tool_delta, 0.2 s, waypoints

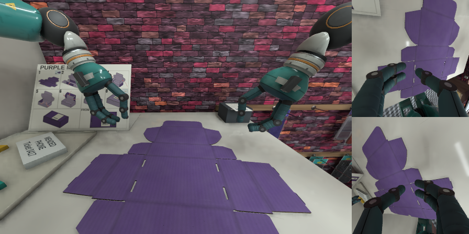R 200 139 295, -45 89 12, 78 45 -43, 19, tips 0 -19 146, 12 17 146, -12 17 146. L -168 131 315, 42 91 -3, 91 -42 -7, 19, tips 0 19 145, 12 -17 147, -12 -17 147. Base. Camera 251, 0 39 92, 100 0 0

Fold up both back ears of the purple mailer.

R495504516499493471501t500500500i500501501m500501501 L498497520495499500502t500501500i500499501m500499501
